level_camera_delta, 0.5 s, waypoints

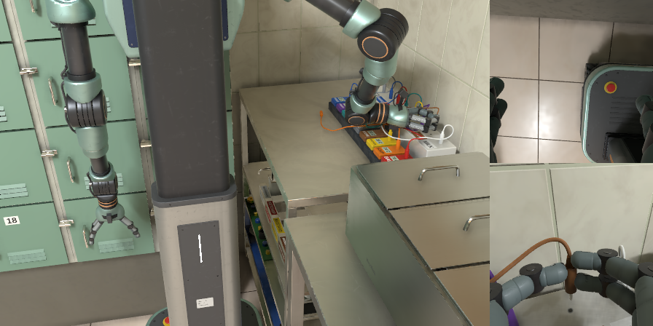R 544 625 1345, 99 11 -9, -10 1 -100, 4, tips 0 -12 129, 12 8 130, -12 10 131. L -466 1033 1357, -6 99 14, 98 3 18, 126, tips 0 75 145, 12 -74 147, -12 -74 147. Base. Camera 1641, -1 49 87, 100 3 0

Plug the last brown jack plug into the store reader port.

R496515502497500501496t500508495i500493496m500493496 L500500500 B500500500
